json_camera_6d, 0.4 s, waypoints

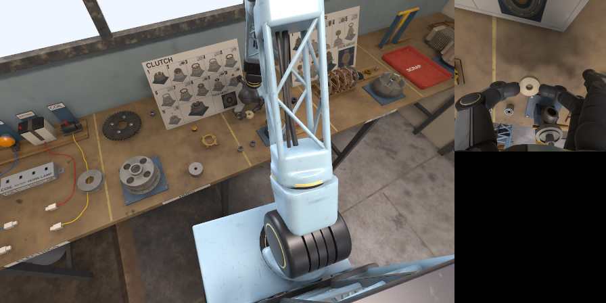R 101 -171 1018, 0 52 85, 85 -45 28, 33, tips 0 -31 158, 30 106 170, 0 26 160, -30 106 171. Camera 835, 0 -53 -85
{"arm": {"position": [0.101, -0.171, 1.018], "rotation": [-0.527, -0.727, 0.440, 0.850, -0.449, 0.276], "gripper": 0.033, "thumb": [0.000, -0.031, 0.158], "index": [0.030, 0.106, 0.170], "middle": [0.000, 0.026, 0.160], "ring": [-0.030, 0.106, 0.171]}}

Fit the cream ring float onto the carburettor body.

{"arm": {"position": [0.133, -0.198, 0.934], "rotation": [-0.457, -0.759, 0.463, 0.890, -0.388, 0.241], "gripper": 0.018, "thumb": [0.000, -0.028, 0.157], "index": [0.030, 0.106, 0.170], "middle": [0.000, 0.023, 0.158], "ring": [-0.030, 0.106, 0.171]}}
